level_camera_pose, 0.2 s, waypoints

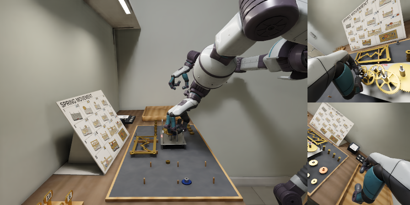R 173 129 1306, 0 100 0, -100 0 -7, 24, tips 24 27 133, 25 89 135, 9 54 93. L 96 285 821, -6 100 -5, 85 8 53, 0, tips 23 -42 133, 28 -69 136, 9 -55 81. Base. Camera 357, 0 16 99, 100 3 0
R543532576500600500400500493024t500500500i500500500m500500500 L524571455494600495585508553000t500500500i500500500m500500500 B500500500

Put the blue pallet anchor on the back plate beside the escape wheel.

R535537569500600500400500493024 L524571455494600496584507553000t500501500i500499500
